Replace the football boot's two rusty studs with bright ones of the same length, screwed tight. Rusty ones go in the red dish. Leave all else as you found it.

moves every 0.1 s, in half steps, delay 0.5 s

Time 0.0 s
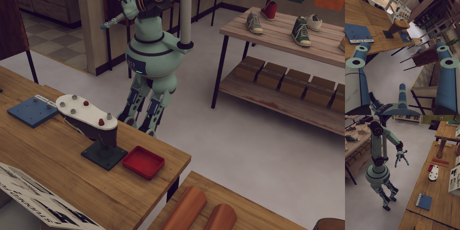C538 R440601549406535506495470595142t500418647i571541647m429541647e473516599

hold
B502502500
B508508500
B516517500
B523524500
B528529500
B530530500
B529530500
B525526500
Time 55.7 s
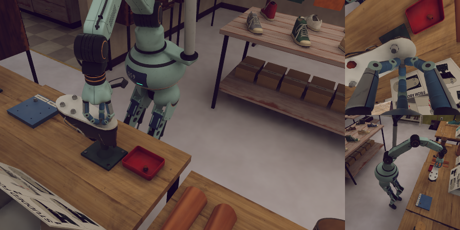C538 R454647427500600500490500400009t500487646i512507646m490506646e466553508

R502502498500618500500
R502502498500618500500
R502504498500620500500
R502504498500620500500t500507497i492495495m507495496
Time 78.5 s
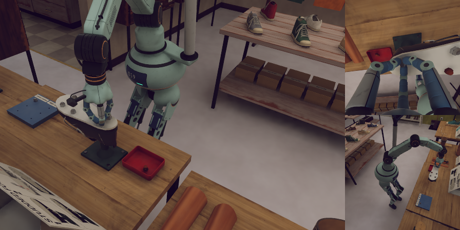C538 R455647427500600500475500597008t500488647i512502646m492508646e466552508

hold
Rt501510495i487499494m509489493
R502498502t500505498i494500498m504494498
R502492500500498500500t500499500i501499500m500501500
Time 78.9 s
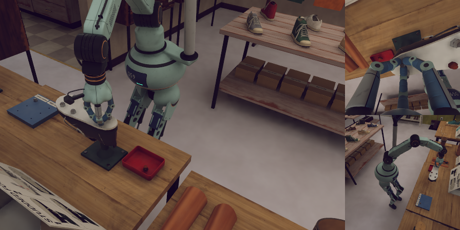C538 R454647427500600499482501598008t500488647i511502646m490509647e466552508

R502492500500466500500t500497500i503500500m498501500
R500494500500420500500t500496500i504502500m496502500
R500498500500394500500t500492500i506505500m493503500
R500500500500388500500t500494499m494501500
R500500500500388500500i503504500
R500500500500386500500
R500500500500386500500
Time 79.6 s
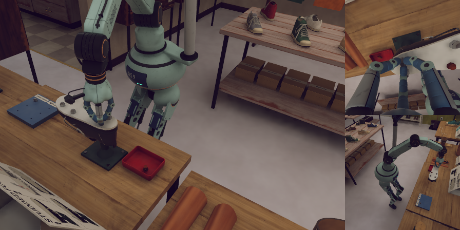C538 R454646427499600499472500596011t500487647i512504647m490509647e467552509

R500500500500388500500i500501500
R500500500500420500500
R500500500500466500500
hold
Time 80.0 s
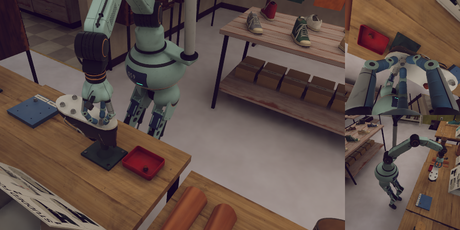C538 R455646427499600499411500545024t500480646i518508646m483511647e467552509

hold
R500500500500500500500
hold
hold
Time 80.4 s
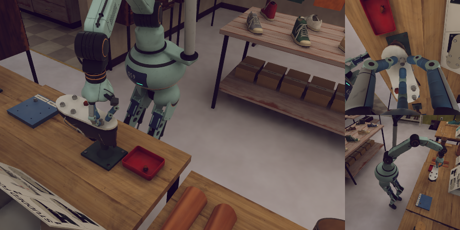C538 R455646427499600499404499471024t500480646i518509646m483511647e467552509

R500510502502514498500
R500516502502526498500
R498514500502520500500
R500508500t500504500i496498500m504497500
hold
R500500500i496498500m504497500
Rt500504501i500501500m504497500
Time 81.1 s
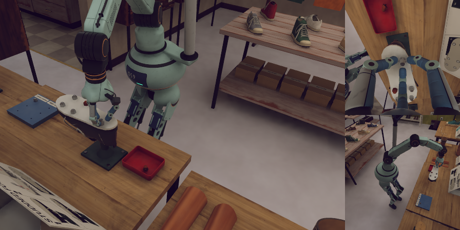C538 R455646428500600500404500472024t500480646i518510646m483511647e466552508

Rt500504501m504497500
Rt500504500m501500500
Rt500502498i495497498m504498498
Rt500506496i490493495m509494494
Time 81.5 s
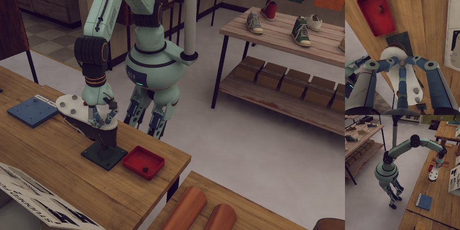C538 R454648428500600500402500481020t500482646i516509647m485509647e466553508

Rt500510494i485491492m514491491
hold
Rt500506497i493496496m509495495
R500508500i493496497
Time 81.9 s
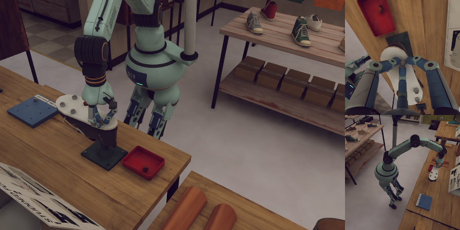C538 R454648428500600500402500481016t500485647i516510647m488507647e466553508

R500514500
Rt500507497i492496496m509494495
Ri490495495m510493494
Rt500509496i489494494m511492493
Rm512492493
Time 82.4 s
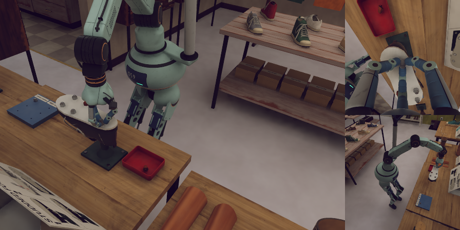C538 R454649428500600501402500481012t500486646i512507645m489507646e466553508

R500512500500502500500t500511495i486492493m514490492
R500512500500516500500t500514493i483491490m518489489
R500512500502532500500i483490490
R500512498502538500500i482491490m517488489
R500512498500540500500
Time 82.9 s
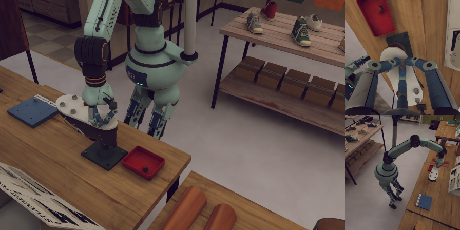C538 R454649428500600500402500481012t500486646i513507645m489506646e466553508

R500512498500540500500
R500512498502542500500i480494489m515485489
R500512498502540500500i479496489m514484489
R500512498502538500500
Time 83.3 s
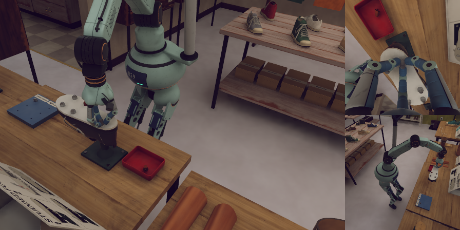C538 R454649428500600500400500496011t500486645i513506645m490507645e466553508

R500512498500526500500i478497489m513483489
hold
Ri476498489m511482489
hold
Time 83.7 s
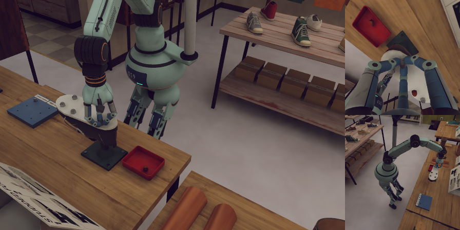C538 R455649428500600500403500525011t500486645i515504645m492508645e466553508

R500502498500500500500i476499489m511481489
hold
Rt500514493i476500489m511480489
Rt500511495i481503492m507482492
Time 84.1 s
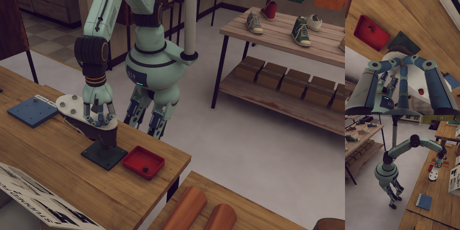C538 R455649428500600500407501538011t500486645i515504645m492509645e466553508

Rt501506497i487504496m504488495
R500504498t500503499i494500498m503495498
R500502500t500501500i499499500m501499500
R500496500t500498500i502500500m499501500
R500486500t500496500i504501500m497502500
R500474502500504500500t500496499i504502499m496502499
